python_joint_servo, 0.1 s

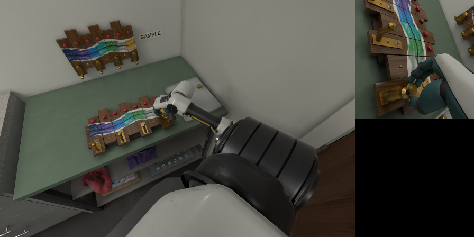R joints -8 40 113 41 -62 -15, 417 -363 59, 7 -12 -99, 89 45 0, 20, tips 14 28 124, 24 64 125, 6 63 126, -10 43 56, -22 42 51. Torso joints 441. Base. Head -48 54. Camera 40 -59 685, 40 -43 -81, -74 -67 0
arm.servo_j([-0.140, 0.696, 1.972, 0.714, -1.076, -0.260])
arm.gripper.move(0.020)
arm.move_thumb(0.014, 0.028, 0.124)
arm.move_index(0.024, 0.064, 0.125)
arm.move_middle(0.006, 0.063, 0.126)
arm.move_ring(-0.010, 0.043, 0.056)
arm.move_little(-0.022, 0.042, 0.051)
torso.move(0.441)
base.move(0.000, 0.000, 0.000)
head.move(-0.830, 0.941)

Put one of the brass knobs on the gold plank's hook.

arm.servo_j([-0.141, 0.696, 1.972, 0.714, -1.076, -0.259])
arm.gripper.move(0.005)
arm.move_thumb(0.015, 0.037, 0.122)
arm.move_index(0.023, 0.059, 0.124)
arm.move_middle(0.006, 0.059, 0.124)
